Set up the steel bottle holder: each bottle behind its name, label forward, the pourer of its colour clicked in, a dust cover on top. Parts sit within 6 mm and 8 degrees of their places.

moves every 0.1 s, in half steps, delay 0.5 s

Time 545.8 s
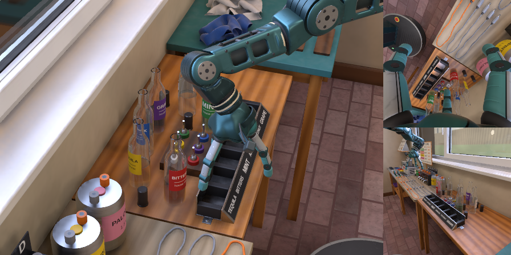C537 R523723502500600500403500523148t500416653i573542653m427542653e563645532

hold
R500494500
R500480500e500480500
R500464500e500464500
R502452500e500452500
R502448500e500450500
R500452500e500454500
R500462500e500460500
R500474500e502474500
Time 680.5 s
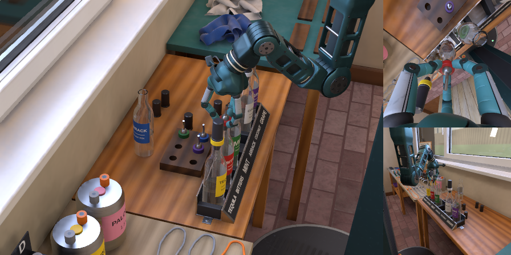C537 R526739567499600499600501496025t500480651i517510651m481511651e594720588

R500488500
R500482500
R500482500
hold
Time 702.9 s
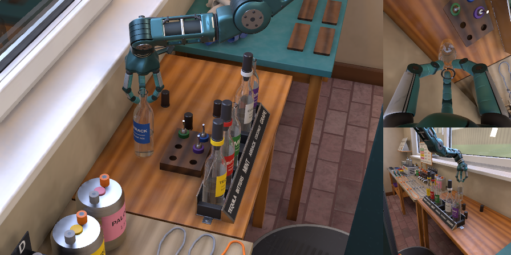C537 R472747603500600500511500401021t500484652i517510652m483510652e538674588

R502442500i471484481m528485481
R510426501500498500500t500523487i469483478m531483478
R527420501500494500500t500524485i467482476m532483476
R553426503500490500500t500525484i466481474m534482474
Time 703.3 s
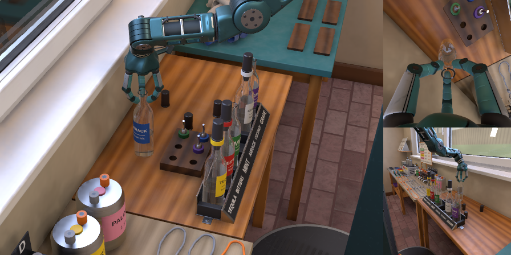C537 R472747603500600500511500401021t500484652i517510652m483510652e538674588

R576438503500486500500i466481475m534482475
R594452503500484498500t500525485i466481474m534482474
R604464504500484498500t500524485i466481474m534482474
R610478505500484500500i466481474m534482474
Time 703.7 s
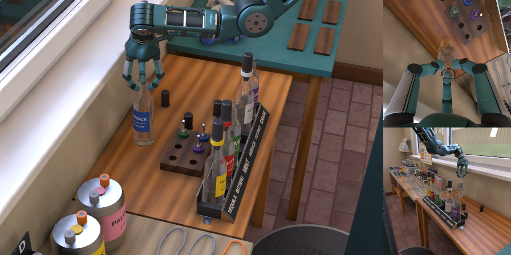C537 R474733603500600500513500401020t500484652i517510652m483510652e543678588

R612490506500486500500i466481474m534482474
R612498506500488498500i466482474m534482474
R610504507500488498500i466482474m534483474
R610512507500486498500i466482474m534483474
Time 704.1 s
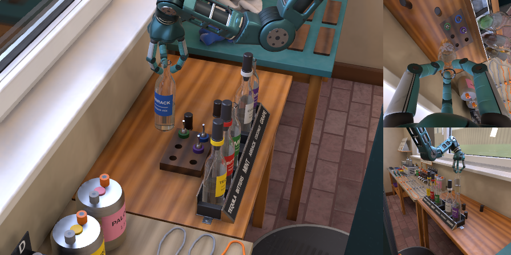C537 R494722604499600500524500403020t500484651i517510652m483510652e560689588

R606516506500486498500i466482474m534483474
R587514506500490498500i466482474m534483474
R563512504498492500500i466482474m534483474
R532506502i466482475m534483475
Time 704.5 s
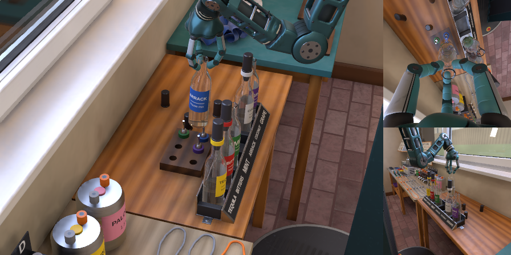C537 R521722605499600500535501406020t500484651i517510652m483510652e582697589

Ri466482474m534483474
Ri466482474m534483474
Ri466482474m534483474
Ri465482474m534483474
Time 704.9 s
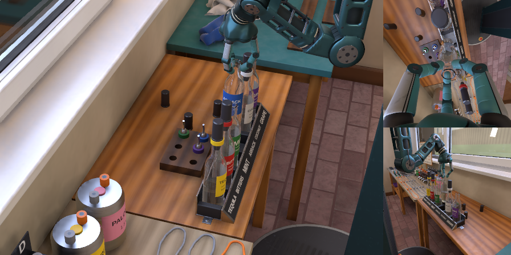C537 R537725606499600500542500409020t500484651i517510652m483510652e603698590

Ri465482474m535483474
Rt500524486i465482475m535483474
Ri465482475m535483474
R500498500i465482475m535483474
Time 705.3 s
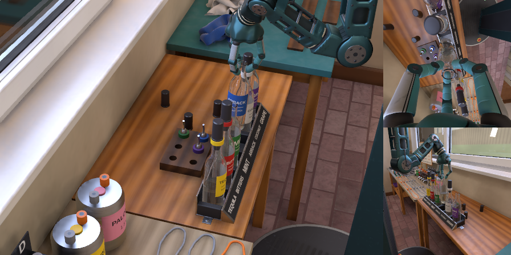C537 R538725606500600500542500409020t500484651i517510652m483510652e605698590

Ri465482474m535484474
Ri465482474m535484474
Ri465483474m535484474
R502498500i465483475m535484474
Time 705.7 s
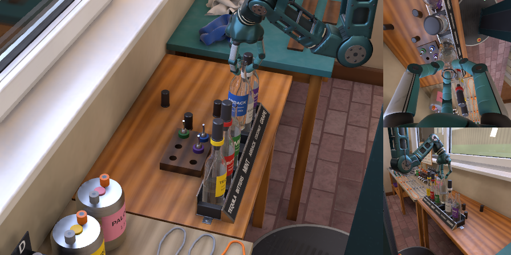C537 R539725606500600500542500409020t500484651i517510652m483510652e605698590

R502500500i465483474m535484474
Ri465483474m535484474
Ri465483474m535484474
Ri465483474m535484474
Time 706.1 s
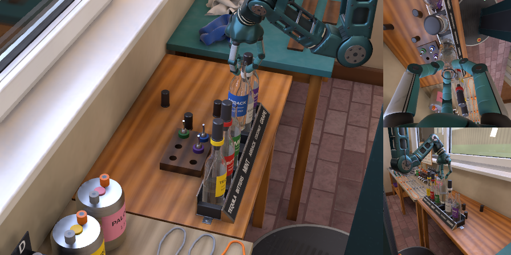C537 R539725606500600500542500409020t500484651i517510652m483510652e605698590

Ri465483474m535484474
R504506499i465483474m535484474
R506520500i465483474m535484474
R506540500i465483474m535484474
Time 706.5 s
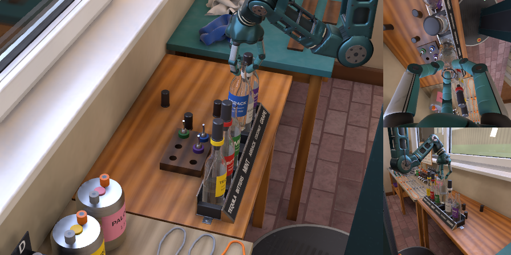C537 R539726606500600500542500409020t500484651i517510652m483510652e605698590

R504560501i465483474m535484474
R502566500i465483474m535484474
R502560500502500500500i465483474m535484474
R500546500i465483474m535484474
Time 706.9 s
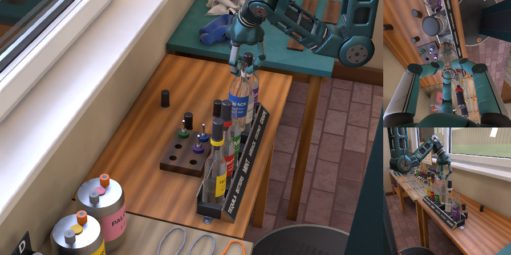C537 R539728606500600500542500409020t500484651i517510652m483510652e607698590

R500530500i465483474m536484474
R500514500t500523486i464483474m536484473
R500504500i464483474m536484473
Ri464483474m536485474
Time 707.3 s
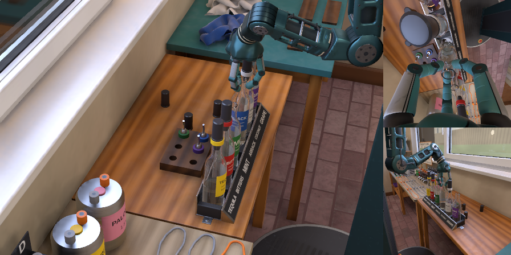C537 R540743606500600500542500409020t500484651i517510652m483510652e612697590

Ri464483474m536485474
Ri464483474m536485474
R500500498500490500500i464483474m536485474
R500500498500470500500i464483473m536485473
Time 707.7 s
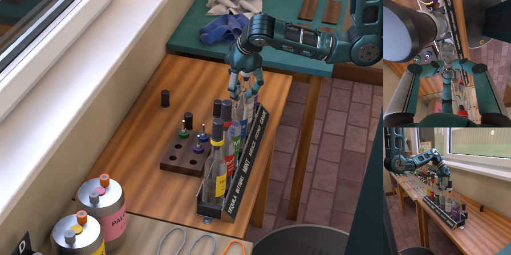C537 R540746606500600500542500409020t500484651i517510652m483510652e613697590

R502500500500452500500i464483473m536485473
R502500500500438500500i464483473m536485473
R502500500500438500500i464483474m536485474
R500500502500444502500t500523487i464483474m536485474
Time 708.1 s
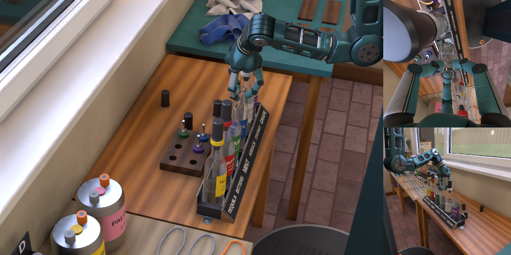C537 R540746606500600500545500411020t500484651i517510652m483510652e613697590

R500500502500460502500i464483474m536485474
Ri464483473m536485473
Ri464483473m536485473
Ri464483473m536485473
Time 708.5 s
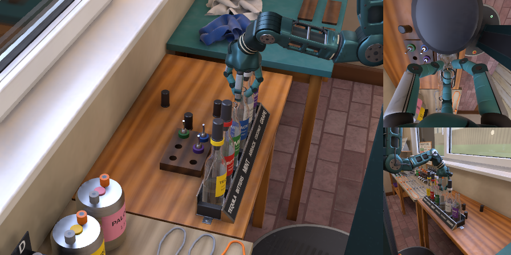C537 R540746606500600500580500440020t500484651i517510652m483510652e618696588

Ri464483473m536485473
Rt500512494i480491489m520492489
Rt500500499i499500500m501500500
Rt500499500i501500500m499500500
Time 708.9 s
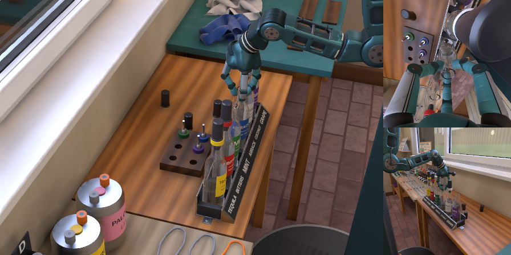C537 R540746606500600500587500451020t500484651i517510652m483510652e620695586

Rt500499500i501501500m499500500
Rt500499500i501501500m499501500
Rt500498500i502501500m499501500
R500500500500510500500t500490500i507504500m493504500
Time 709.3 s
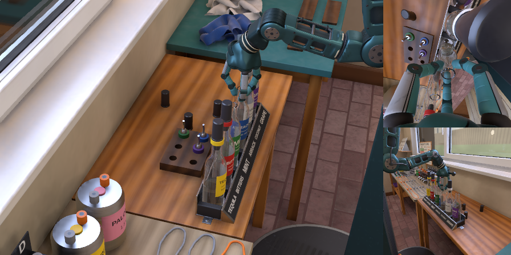C537 R540746606499600500587500451022t500483652i517510652m483510652e620695586

R500500500500532500500t500490500m492505500
R500500500500552500500i504503500m492505499
R500500500500566500500m497501500
R500500500500572498500m501500500
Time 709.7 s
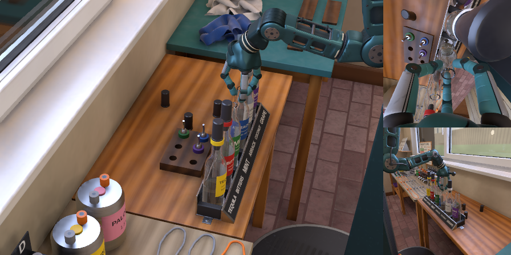C537 R540746606500600500587500450027t500480652i520512652m480511652e620695586

R498500500500574498500
R498500500500568500500
R498500500500558500500
R500500500500542498500
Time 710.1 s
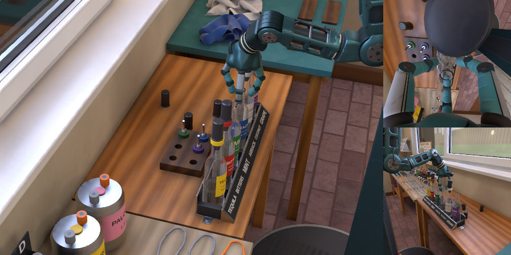C537 R540746606499600500559500419043t500471652i525515652m473516652e617696589

hold
hold
R500500500500500500500
hold
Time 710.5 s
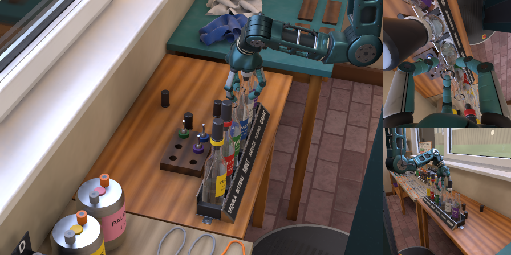C537 R540746606499600500519500402042t500471652i525515652m474515652e609698590

hold
Rt500504500i496498500m504498500
hold
R500502500i496498500
Rt500504500i496498500m504498500
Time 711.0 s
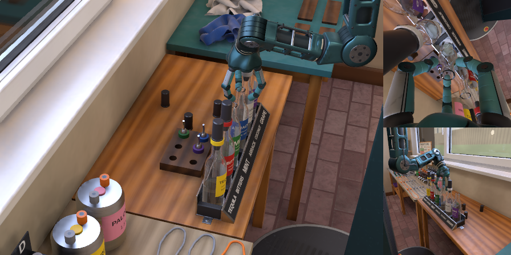C537 R540746606500600500510500401042t500471652i525515652m474515652e607698590

Ri496498500m504498500
Rt500504500i496498500
Rt500504501i496498500m499500500
Ri496498500
Rt500504500i500500499
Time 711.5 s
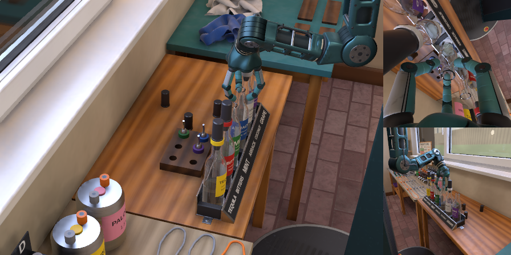C537 R540747606500600500510500401032t500476652i520512652m479512652e607698590

R500500500500496500500t500505500i501500500
R500500500500478500500t500506500
R500500500500456500500t500501500i499499500m501499500
R500500500500440500500t500509495i486492493m514492493
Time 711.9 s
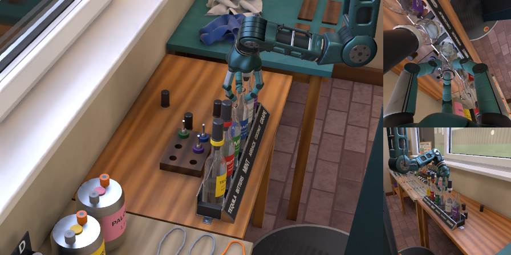C537 R540747606500600500510500401026t500480653i517510653m478512653e607698590

R500500500500432500500t500515490i477487486m524486487
R500500498500428500500t500522486i471483479m530483480
R500498498500428502500t500523485i469482477m532482478
R500498500500436502500i468482476m533481477
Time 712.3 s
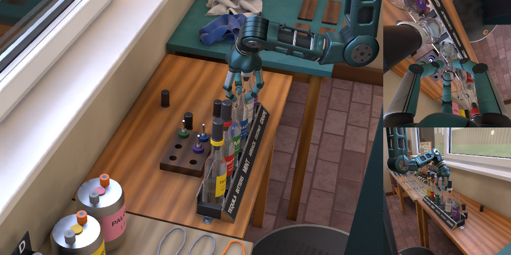C537 R540747606500600500533500406025t500484653i518510653m478513653e610698590

R500496502500448502500
R500496502500470502500
hold
hold
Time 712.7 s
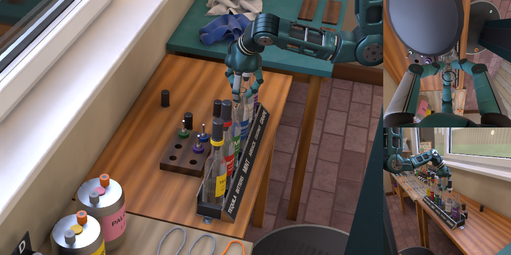C537 R540747606500600500577500436019t500487650i516509651m480511651e618696588

R500498500500500500500
hold
Rt500512494i482490490m518490491
R502496500t500499500i499500500m501500500
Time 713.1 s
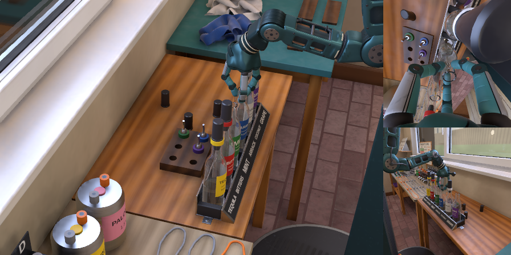C537 R540747606500600500587500451019t500487650i516509651m481511651e620695586

Ri501500500m499500500
Rt500499500i501501500m499501500
Rt500499499i501501499m499501499
Rt500498499i502501499m499501499
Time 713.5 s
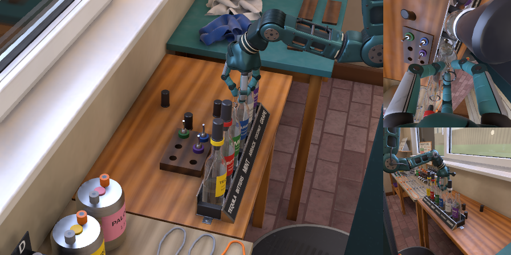C537 R540747606500600500587500451020t500487650i516509651m480511651e620695586

Rt500487501i508504500m493504500
Rt500484501m493504501
Rt500484501m495503501
Rt500493501m499501501
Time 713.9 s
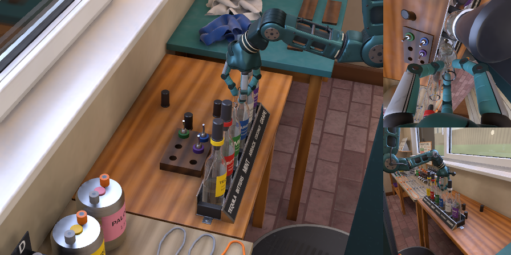C537 R540746606500600500587500451025t500484651i518511652m478513652e620695586

Rt500501500m502499500
R500486500t500499500i505503500m498501500
R500462500
R496446499500502500500
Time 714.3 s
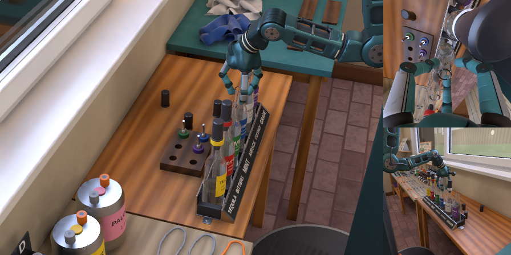C537 R540746606500600500587500451047t500467652i525515652m472516652e620695586

R488442497500506500500
R477452492500514498500
R464470489500520498500
R450494487500524500500
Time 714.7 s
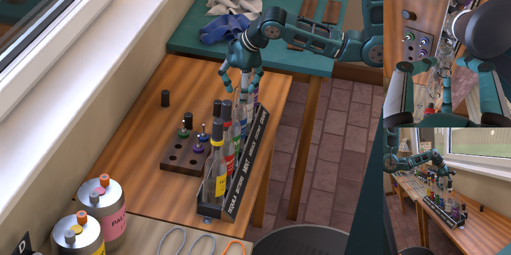C537 R540742606499600500587500451050t500466652i529517652m471517653e620696586

R440516483500522500500
R435538481500514500500
R435560481498502500500
R438576482500494500500
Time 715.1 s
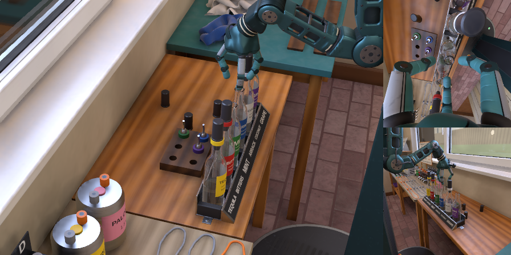C537 R535732605500600500582501443053t500465652i530518652m470517653e611697589

R449586483
R462594486500498502500
R473598491
R487588495
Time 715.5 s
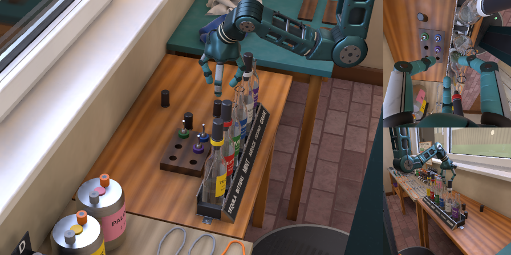C537 R521740601500600500576500435053t500465652i530518652m470517653e599698590

R499570498
R502546500
R502520500
hold
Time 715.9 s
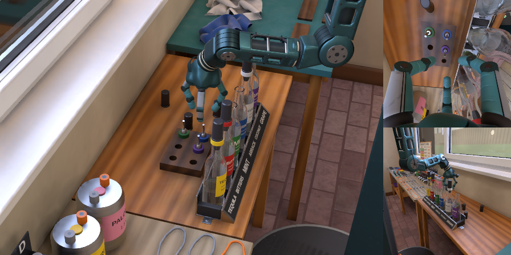C537 R512760598501600500577500436053t500465652i530518652m470517653e591698590

hold
hold
hold
hold
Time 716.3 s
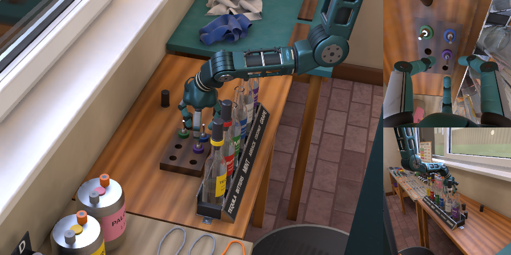C537 R512771598500600500577500436053t500465652i530518652m470517653e589698589

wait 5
R498516501t500504500i496498500m505497500
R497536503
R498554501t500504500
R498562500t500504500i496498500m505497500
R500554500t500504500i496498500m505497500
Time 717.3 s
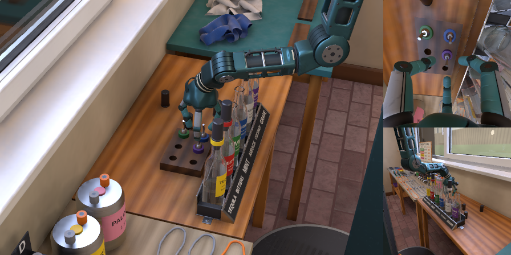C537 R512771598500600500577500436053t500465652i530518652m470517653e590698589

R500540500t500504500
R500520500t500504501i496498501m505497500
Rt500504501i496498501m505497500
Rt500504500i496498500
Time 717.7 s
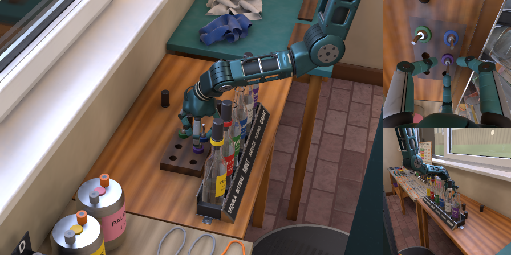C537 R511782598500600500577500436043t500470652i527515652m475514653e585697589

Rt500506500i499499500m505497500
R500502500t500506499m501500499
Rt500501500i497498499m503498499
Rt500510495i483490492m516491492
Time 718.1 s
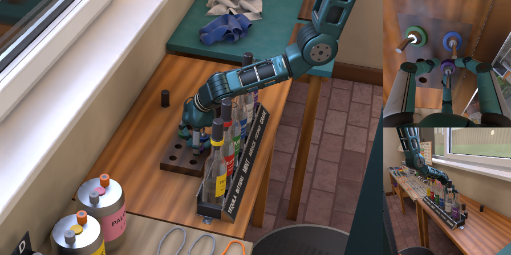C537 R511787598500600500577500436031t500476653i522513653m481511653e582697589

Rt500520489i471483483m528484482
Rt500528483i464479474m535480473
Rt500527484
R500496500t500526485
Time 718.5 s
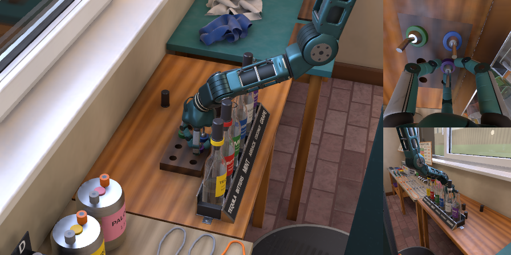C537 R511787598500600500577500436029t500478653i522513653m481511653e583697589

R500476502m534481474
R500454502m534481474
R501430502
R503412505
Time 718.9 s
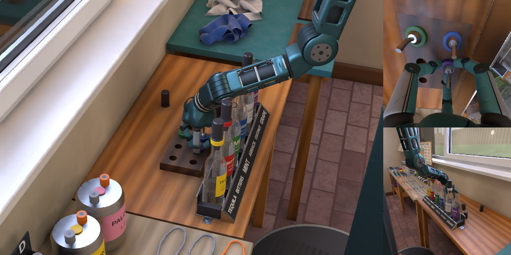C537 R511787598500600500577500436025t500480651i520512652m484510652e582697589

R503408519500506500500
R505414536500512498500
R509422554500518498500
R512430567500520500500
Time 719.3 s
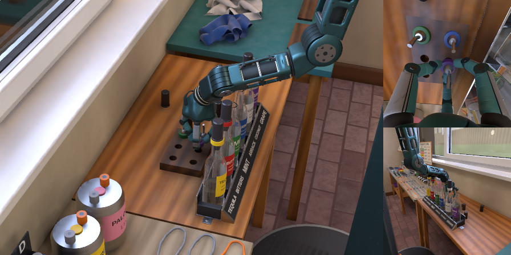C537 R511775598499600500577501436025t500480651i520512652m484510652e587698589

R516438574500520500500
R521442578500518498500
R529446580500518498500
R536448577500518498500
